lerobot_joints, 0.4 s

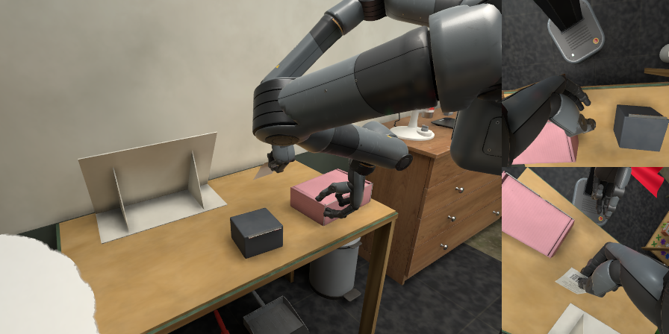R joints 104 39 -126 85 -69 47 81, 561 -112 216, 62 -32 -71, -64 32 -70, 0, tips 16 39 123, 24 50 125, 6 52 123, -13 42 57. L joints 72 16 -106 112 44 -80 -46, 379 -71 142, 82 14 -55, 55 9 83, 28, tips 17 -24 124, 26 -69 125, 6 -69 124, -13 -40 67. Torso joints 762. Base. Camera 135 641 592, 51 -75 -41, -83 -55 -3
{"right_j1.pos": 104.1, "right_j2.pos": 38.5, "right_j3.pos": -126.2, "right_j4.pos": 84.7, "right_j5.pos": -68.6, "right_j6.pos": 46.6, "right_j7.pos": 80.5, "right_grip.pos": 0, "right_thumb_x.pos": 16.4, "right_thumb_y.pos": 39.3, "right_thumb_z.pos": 123.0, "right_index_x.pos": 23.8, "right_index_y.pos": 50.4, "right_index_z.pos": 124.9, "right_middle_x.pos": 5.6, "right_middle_y.pos": 51.9, "right_middle_z.pos": 123.0, "right_ring_x.pos": -13.5, "right_ring_y.pos": 41.9, "right_ring_z.pos": 56.9, "left_j1.pos": 72.3, "left_j2.pos": 15.6, "left_j3.pos": -106.4, "left_j4.pos": 111.9, "left_j5.pos": 43.8, "left_j6.pos": -80.3, "left_j7.pos": -46.4, "left_grip.pos": 29, "left_thumb_x.pos": 16.9, "left_thumb_y.pos": -24.2, "left_thumb_z.pos": 123.9, "left_index_x.pos": 25.5, "left_index_y.pos": -68.8, "left_index_z.pos": 124.8, "left_middle_x.pos": 5.6, "left_middle_y.pos": -68.9, "left_middle_z.pos": 124.4, "left_ring_x.pos": -13.1, "left_ring_y.pos": -40.3, "left_ring_z.pos": 66.9, "t1.pos": 762.3, "forward.pos": 0.0, "left.pos": 0.0, "turn_left.pos": 0.0}

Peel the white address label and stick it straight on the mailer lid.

{"right_j1.pos": 101.2, "right_j2.pos": 60.3, "right_j3.pos": -125.4, "right_j4.pos": 102.9, "right_j5.pos": -85.4, "right_j6.pos": 46.1, "right_j7.pos": 79.4, "right_grip.pos": 0, "right_thumb_x.pos": 18.8, "right_thumb_y.pos": 55.7, "right_thumb_z.pos": 116.7, "right_index_x.pos": 22.8, "right_index_y.pos": 40.4, "right_index_z.pos": 121.1, "right_middle_x.pos": 5.6, "right_middle_y.pos": 47.0, "right_middle_z.pos": 120.5, "right_ring_x.pos": -13.3, "right_ring_y.pos": 41.1, "right_ring_z.pos": 57.7, "left_j1.pos": 72.2, "left_j2.pos": 15.6, "left_j3.pos": -106.5, "left_j4.pos": 111.8, "left_j5.pos": 43.7, "left_j6.pos": -80.2, "left_j7.pos": -46.4, "left_grip.pos": 30, "left_thumb_x.pos": 16.8, "left_thumb_y.pos": -24.4, "left_thumb_z.pos": 124.3, "left_index_x.pos": 25.6, "left_index_y.pos": -68.7, "left_index_z.pos": 124.9, "left_middle_x.pos": 5.6, "left_middle_y.pos": -68.2, "left_middle_z.pos": 124.4, "left_ring_x.pos": -13.2, "left_ring_y.pos": -39.8, "left_ring_z.pos": 66.5, "t1.pos": 763.4, "forward.pos": 0.0, "left.pos": 0.0, "turn_left.pos": 0.0}
